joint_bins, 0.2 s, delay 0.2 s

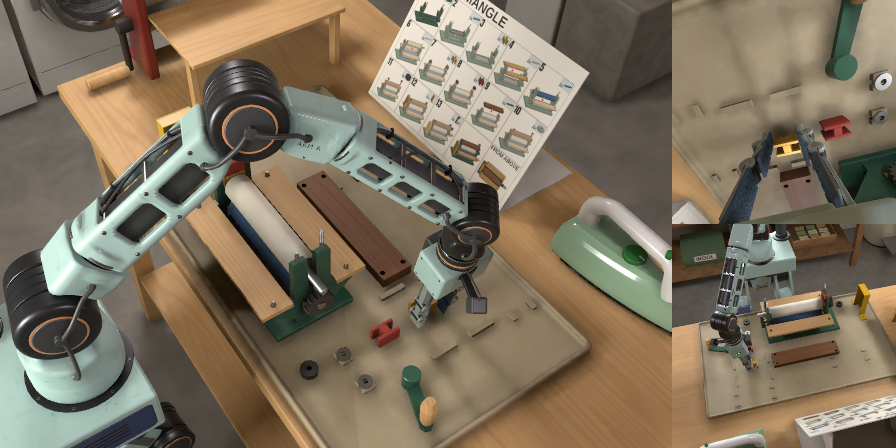R joints 11 44 -15 88 25 56 53, 550 -154 41, 0 18 -98, -100 1 0, 39. Torso joints 368. Base. Camera -9 -695 1112, 37 55 -75, 83 -56 0

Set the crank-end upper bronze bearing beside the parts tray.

128 128 128 128 128 128 128 98 128 128 128 128
